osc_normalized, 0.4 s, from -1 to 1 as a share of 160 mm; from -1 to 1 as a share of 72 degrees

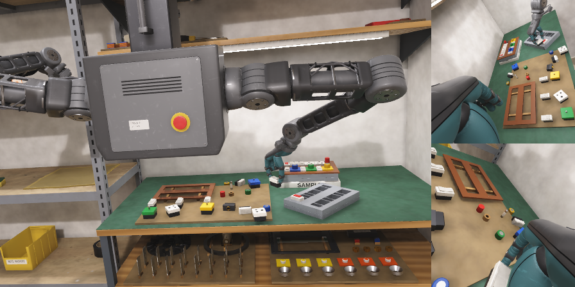R 366 -295 117, 1 0 -100, 78 62 1, 26, tips 15 18 124, 15 72 125, 6 46 62, -10 43 55. L 321 382 419, 1 1 -100, -51 86 0, 96, tips 15 12 123, 21 -106 124, 4 -106 125, -13 -107 122. Base. Camera -924 -256 538, 97 13 -21, 12 -99 -8

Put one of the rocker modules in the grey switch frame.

[-0.007, -0.465, -0.020, 0.001, -0.002, 0.087, 0.77, 0.000, -0.014, 0.001, -0.001, 0.012, 0.006, 0.000, 0.000, 0.000, 0.000, 0.000, 0.000, 0.000, 0.000, 0.000, 0.000, 0.000, 0.000, -1.00, 0.000, 0.000, 0.000, 0.000, 0.000, 0.000, 0.000, 0.000, 0.000, 0.000, 0.000, 0.000, 0.000, 0.000, 0.000]
